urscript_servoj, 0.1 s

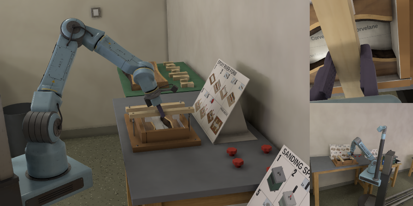R joints -36 42 -65 117 -108 -41 -21, 546 -113 115, 29 -20 -93, -55 -83 0, 31. Torso joints 501. Base. Camera -559 -1313 693, 63 71 -31, 74 -67 -5
servoj([-0.6283, 0.7258, -1.1347, 2.0412, -1.8922, -0.7102, -0.3624])
rq_move(145)
set_torso([0.501])
set_base([0.000, 0.000, 0.0000])

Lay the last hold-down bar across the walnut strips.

servoj([-0.6199, 0.7302, -1.1207, 2.0459, -1.8785, -0.6976, -0.3799])
rq_move(255)
